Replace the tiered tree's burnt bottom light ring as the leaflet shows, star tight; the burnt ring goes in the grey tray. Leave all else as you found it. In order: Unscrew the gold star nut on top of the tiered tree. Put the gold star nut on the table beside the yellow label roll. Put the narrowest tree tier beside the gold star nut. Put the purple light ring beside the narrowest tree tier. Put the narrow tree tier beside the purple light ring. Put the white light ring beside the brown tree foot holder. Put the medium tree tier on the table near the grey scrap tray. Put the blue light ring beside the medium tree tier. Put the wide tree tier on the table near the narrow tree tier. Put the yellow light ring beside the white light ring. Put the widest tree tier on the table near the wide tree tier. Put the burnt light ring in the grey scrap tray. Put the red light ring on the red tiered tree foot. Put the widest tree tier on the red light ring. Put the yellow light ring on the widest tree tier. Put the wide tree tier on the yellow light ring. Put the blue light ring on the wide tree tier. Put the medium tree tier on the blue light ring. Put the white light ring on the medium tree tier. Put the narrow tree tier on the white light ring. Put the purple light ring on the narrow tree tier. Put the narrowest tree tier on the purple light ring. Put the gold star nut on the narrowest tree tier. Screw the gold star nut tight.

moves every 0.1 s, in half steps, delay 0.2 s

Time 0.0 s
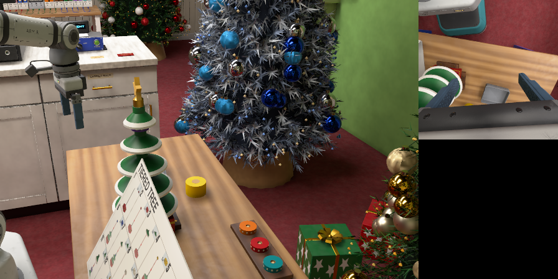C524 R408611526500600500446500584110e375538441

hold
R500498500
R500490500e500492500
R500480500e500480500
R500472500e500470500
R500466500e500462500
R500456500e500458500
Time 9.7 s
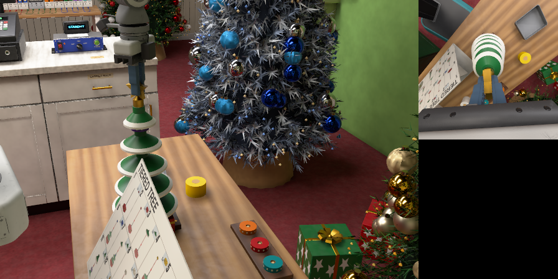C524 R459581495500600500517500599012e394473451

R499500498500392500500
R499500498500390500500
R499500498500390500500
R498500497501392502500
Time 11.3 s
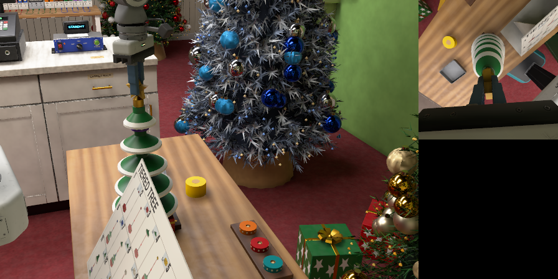C524 R459581495500600500484500401012e394473451

R502500499500434500500
hold
hold
hold
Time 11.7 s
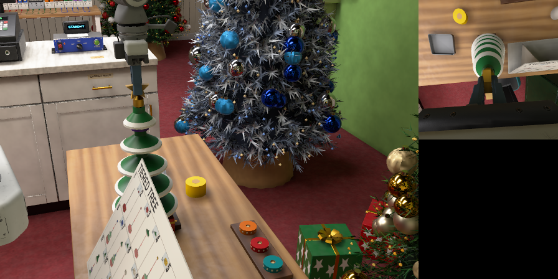C524 R459581495500600500531500405012e393473451

R502500499500500500531
hold
hold
hold
R500500500
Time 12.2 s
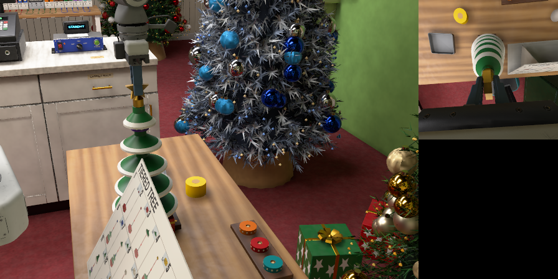C524 R459581495500600500532500405027e393473451

hold
hold
hold
hold
R498500501
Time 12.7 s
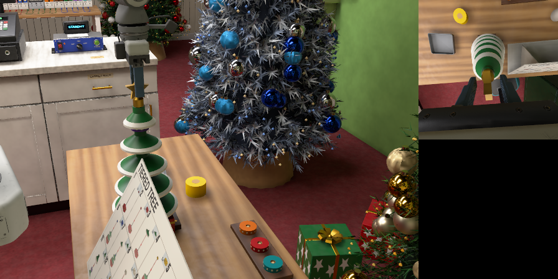C524 R459581495500600500532500405043e394473451

R498500501500524500523
R498500501500568500500
R500500500500602500500
R500500500500612500500
R500500500500614500500
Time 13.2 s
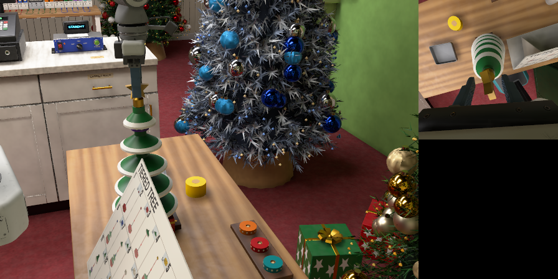C524 R459581495500600500501500400053e394473451

R500500500500614500500
R499498498500614500500
R499498498500614500500
R500500500500614500500
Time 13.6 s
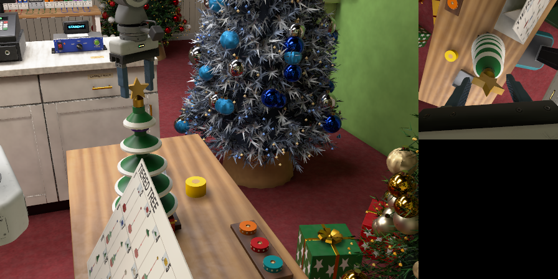C524 R459581495500600500421500439066e393473451

R500500500501612502500
R500500500501612502500
R500500500498614501500
R500500500498614501500
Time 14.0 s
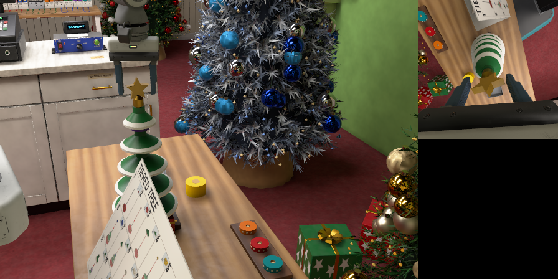C524 R459581495500600500400500506066e393473451

R501500502500614500500
R500500500500614500500
R499498498500614500500
R500500500500614500500
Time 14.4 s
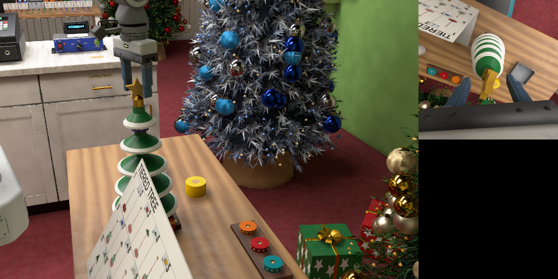C524 R459581495500600500445500583066e394473451

R500500500500612500500
R500500500500612500500
R500500500500614500500
R500500500500614500500
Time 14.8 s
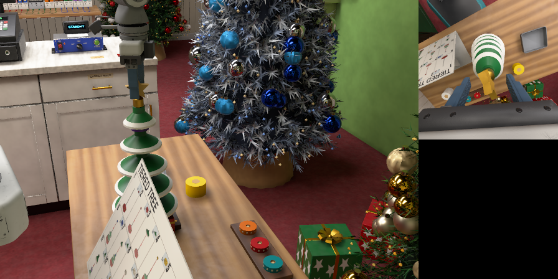C524 R459581495500600500512500599066e394473451

R500500500500614500500
R500498500500614500500
R500498500500614500500
R500500500500614500500
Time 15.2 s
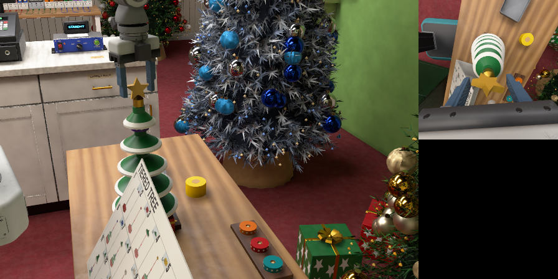C524 R459581495500600500581500558066e394473451

R500500500500612500500
R500500500500612500480
R500500500500614500500
R500500500500590500500
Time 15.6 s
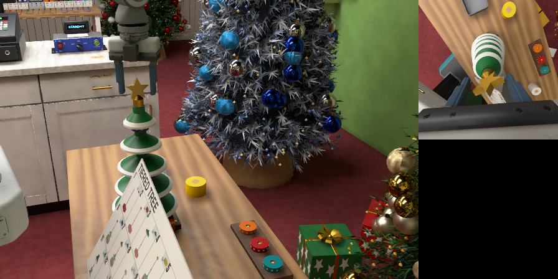C524 R459581495500600500598500481066e394473451

R500500500500546500500
hold
hold
R499498498500500500460
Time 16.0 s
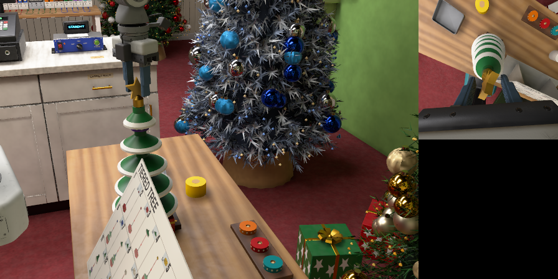C524 R459581495500600500576500435046e394473451

R500500500500500500460
R500500500500500500460
R500500500500498500462
hold
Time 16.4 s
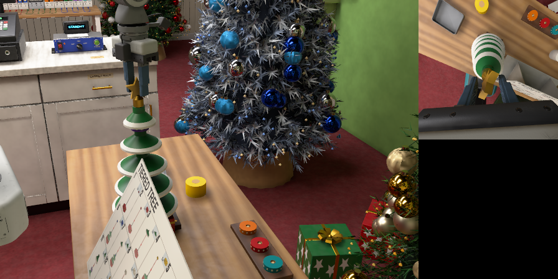C524 R459581495500600500576500435029e394473451

R500500500500500500500
R500500500
hold
hold
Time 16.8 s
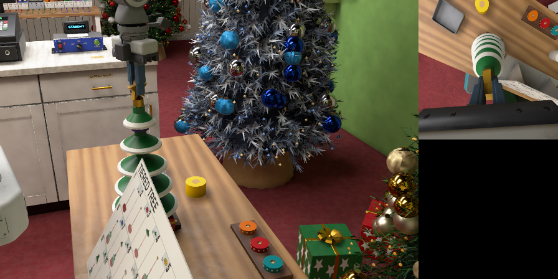C524 R459581495500600500576500435012e394473451

hold
R500500500500454500500
R500500500500410500500
R500500500500388500500
R500500500500386500500
R500500500500386500500
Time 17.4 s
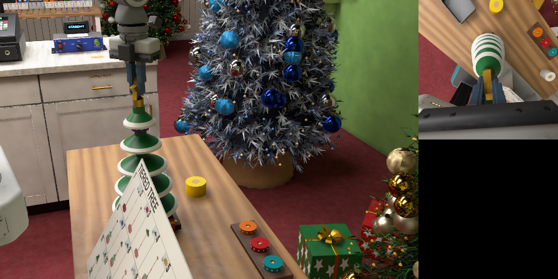C524 R459581495500600500596500471012e394473451

R500500500500386500500
R500500500500386500500
R500500500501386502500
R500500500501386502500
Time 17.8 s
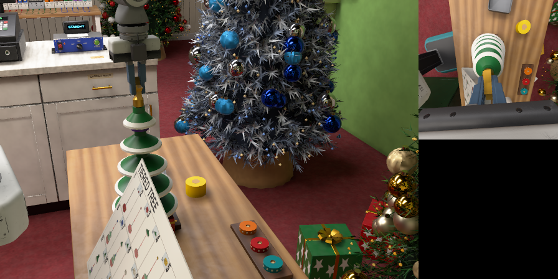C524 R459581495500600500581500559012e394473451

R500500500501386502500
R500500500501386502500
R500500500501386502500
R500500500501386502500
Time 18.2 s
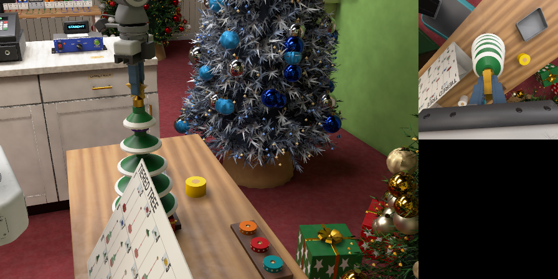C524 R459581495500600500522500598012e394473451

R500500500501386502500
R500500500500386500500
R499500498500388500500
R499500498500386500500
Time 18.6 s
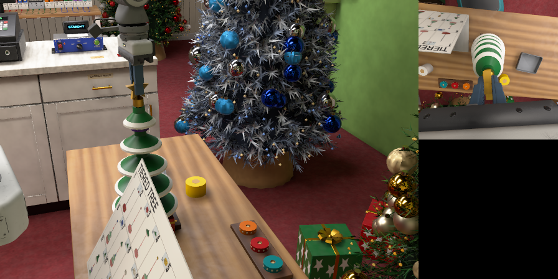C524 R459581495500600500435500576012e394473451

R499500498500386500500
R499500498500386500500
R499500498500386500500
R499500498500386500500
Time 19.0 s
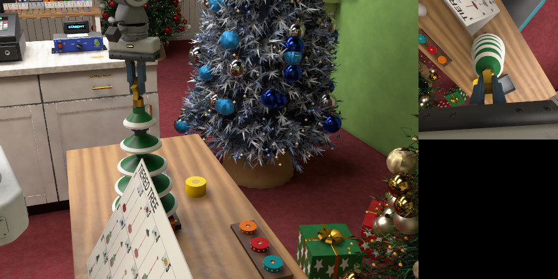C524 R459580495500600500401500515012e393473451

R500500500500386500500
R500500500500386500500
R500500500500386500500
R500500500500386500500
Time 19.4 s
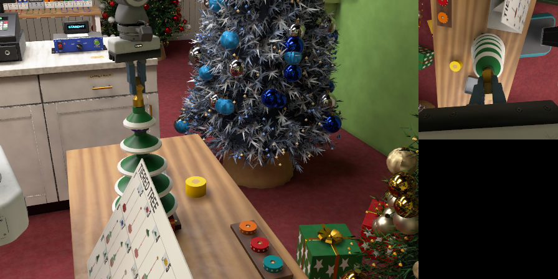C524 R459580495500600500421500438012e394473451

R500502500500386500500
R500502500500386500500
R500502500500394500500
R500502500500432500500
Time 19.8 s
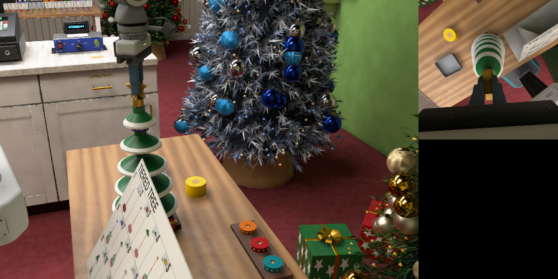C524 R459580495500600500492500400012e394473451

R500502500500472500500
hold
hold
R500502500500502500531
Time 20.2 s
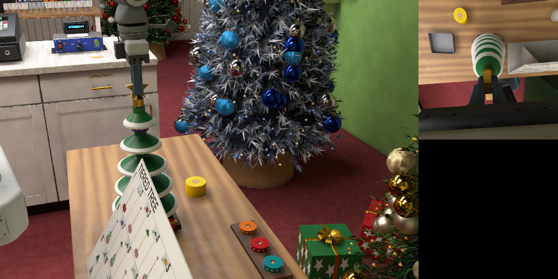C524 R459580495500600500533500405012e393473451

hold
hold
hold
hold
hold
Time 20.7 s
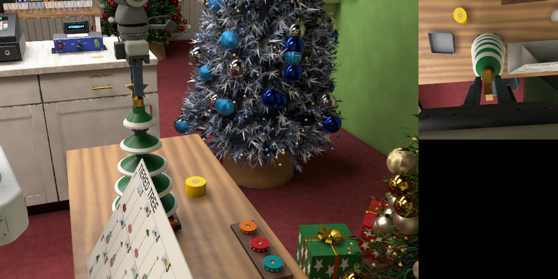C524 R459581495500600500532500405028e394473451

R500498500500508500524
R500498500500546500500
R500500500500588500500
R500500500500608500500
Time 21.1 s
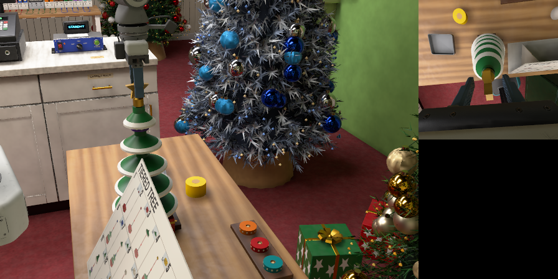C524 R459581495500600500520500402060e394473451

R500500500500612500500
R500500500500614500500
R500500500500614500500
R500500500500614500500
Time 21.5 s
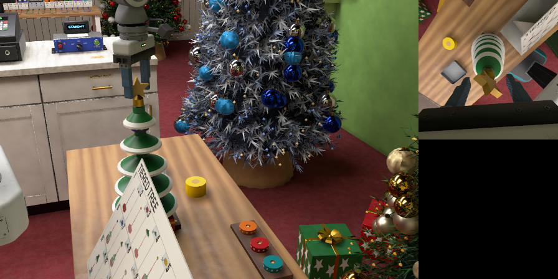C524 R459581495500600500443500417066e394473451

R500500500500614500500
R500500500500614500500
R500500500500614500500
R500500500501614502500
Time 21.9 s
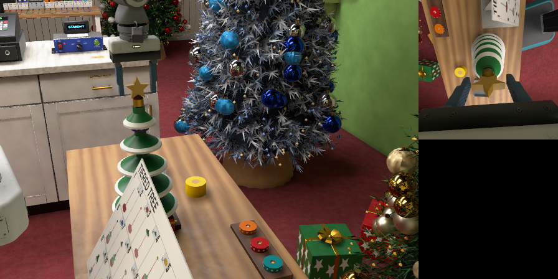C524 R459581495500600500401500485066e394473451

R499498498501614502500
R499498498498614501500
R500500500498614501500
R501500502500614500500
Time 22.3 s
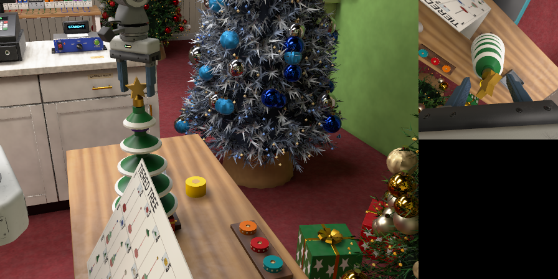C524 R459580495500600500422500563066e393473451

R500500500500614500500
R499500498500612500500
R500500500500612500500
R500500500500614500500
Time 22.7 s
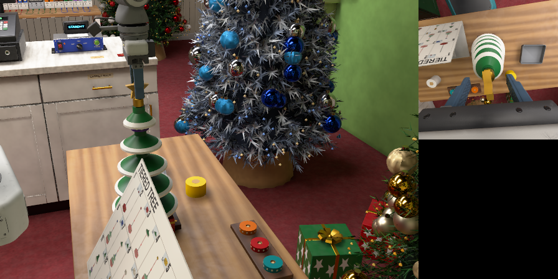C524 R459581495500600500492500600066e394473451

R500500500500614500500
R500500500500614500500
R500498500500614500500
R500498500500614500500
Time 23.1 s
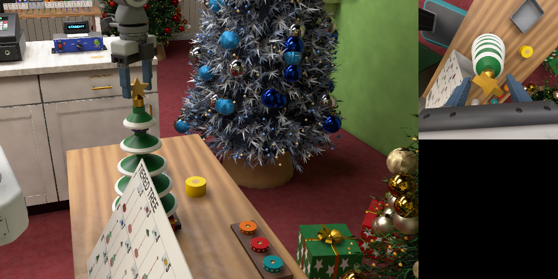C524 R459581495500600500560500580066e394473451

R500500500500614500500
R500500500500614500500
R500500500500614500480
R500500500500614500500
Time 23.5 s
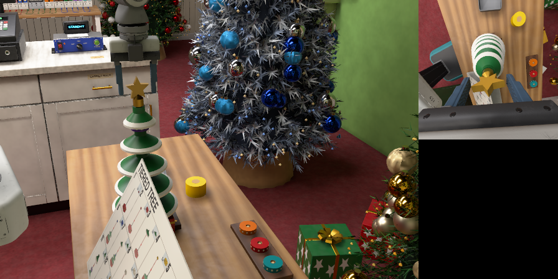C524 R459581495500600500600500500066e394473451

R500500500500606500500
R500500500500568500500
R500500500500526500500
hold
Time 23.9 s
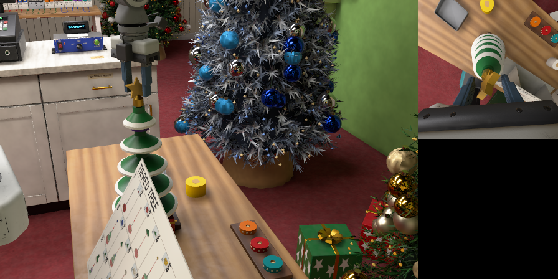C524 R459581495500600500577500436046e394473451

R500500500500500500460
R500500500500500500460
R500498500500500500463
hold
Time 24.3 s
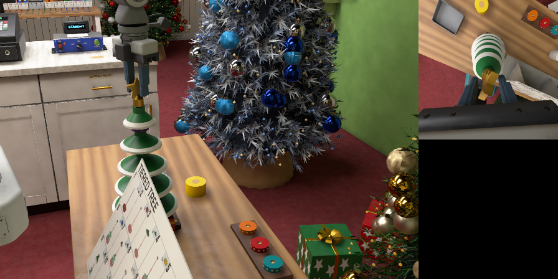C524 R459581495500600500576500434028e394473451

hold
R500500500
hold
hold
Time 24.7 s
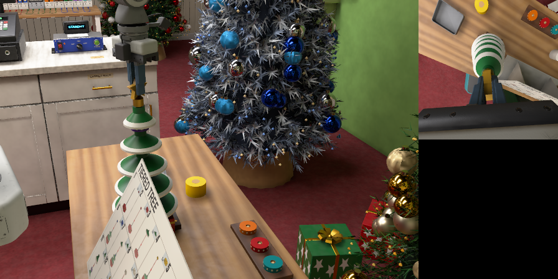C524 R459581495500600500576500434012e394473451

R500500500500454500500
R500500500500408500500
R500500500500386500500
R500500500500386500500
R500500500500386500500
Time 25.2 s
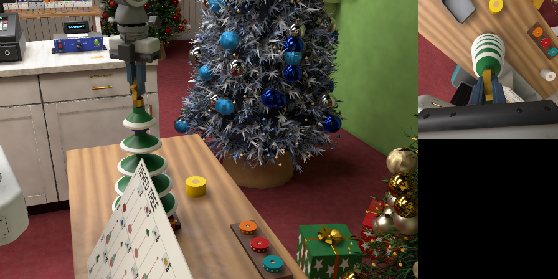C524 R459581495500600500596500471012e394473451

R500500500500386500500
R500500500500386500500
R500500500500386500500
R500500500500386500500
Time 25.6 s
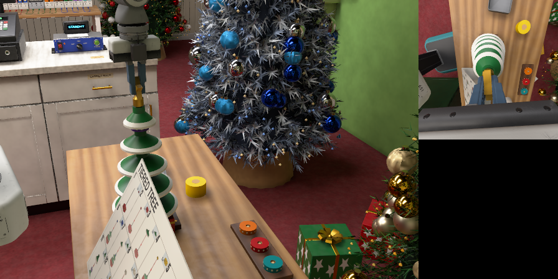C524 R459581495500600500586500550012e394473451

R500500500500386500500
R500500500501386502500
R500500500501386502500
R500500500500386500500
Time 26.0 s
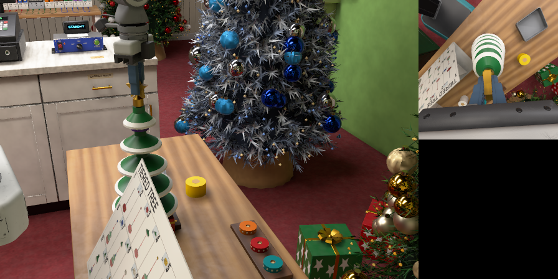C524 R459580495500600500512500599012e394473451

R500500500500386500500
R500500500500386500500
R500500500500386500500
R500500500500386500500
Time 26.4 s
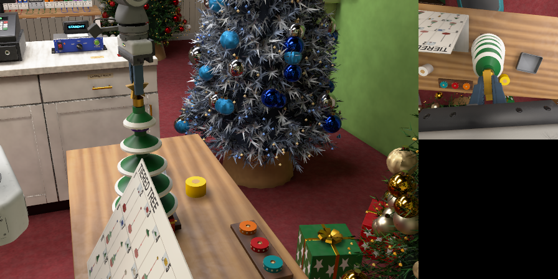C524 R459580495500600500436500576012e393473451

R500500500500386500500
R500500500500386500500
R500502500500386500500
R500502500500386500500
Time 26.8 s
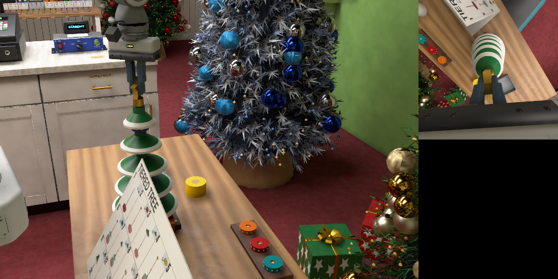C524 R459580495500600500400500505012e393473451

R500502500500386500500
R500502500500386500500
R500502500500386500500
R500502500500386500500
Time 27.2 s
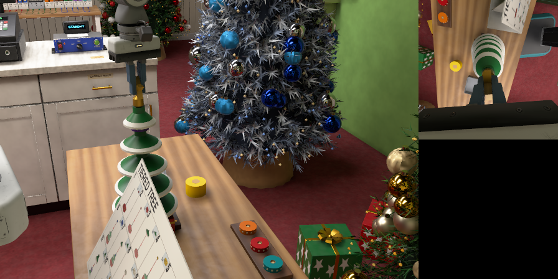C524 R459580495500600500422500438012e394473451

R500502500500386500500
R500502500500386500500
R500502500500394500500
R500502500500432500500
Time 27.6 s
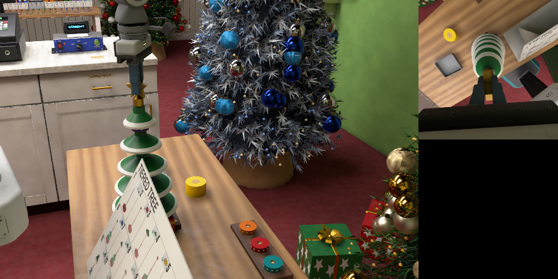C524 R459580495500600500492500400012e394473451

R500502500500472500500
hold
hold
R500502500500502500531
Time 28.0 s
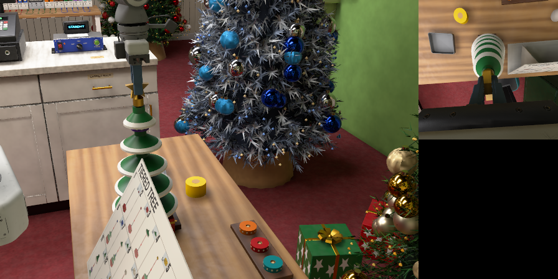C524 R459580495500600500533500406012e393473451

hold
hold
hold
hold
hold
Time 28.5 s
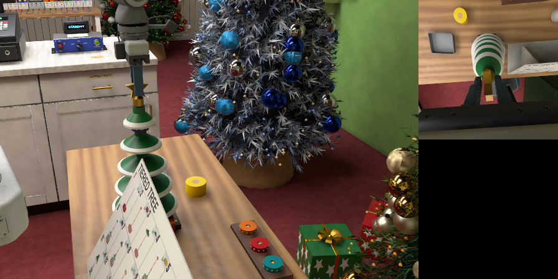C524 R459581495500600500532500405028e394473451

hold
hold
R500500500500508500524
R500500500500546500500
R500500500500586500500
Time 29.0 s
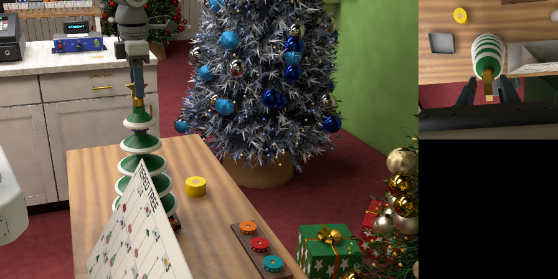C524 R459581495500600500532500405043e394473451

R500498500500608500500
R500498500500614500500
R500500500500614500500
R500500500500614500500
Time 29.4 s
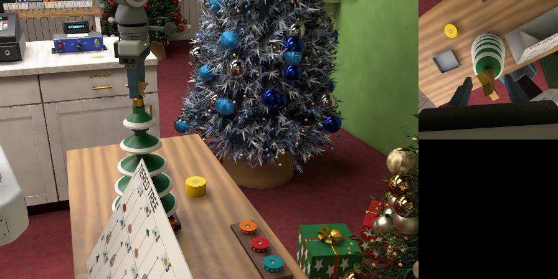C524 R459581495500600500481500402064e394473451

R500500500500614500500
R500500500500614500500
R500500500500614500500
R500500500501614502500
